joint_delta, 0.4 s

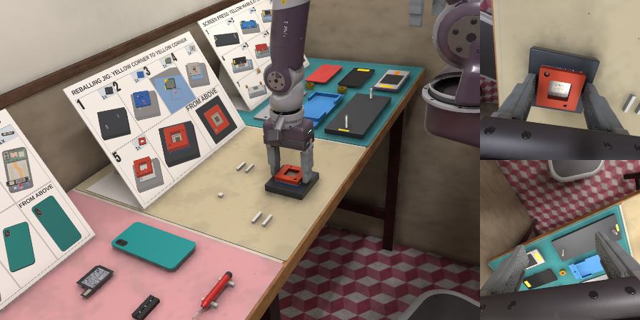R joints -7 -12 26 122 0 44 7, 312 -157 272, 0 0 -100, 0 100 0, 94. L joints 17 29 41 100 0 10 -92, 364 282 38, -1 0 -100, 96 26 -1, 66. Torso joints 743. Base. Camera -209 881 570, 67 -54 -51, -67 -73 -11

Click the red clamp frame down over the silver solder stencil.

R500500500501500500500500 L497472494520481511522506 B500500500
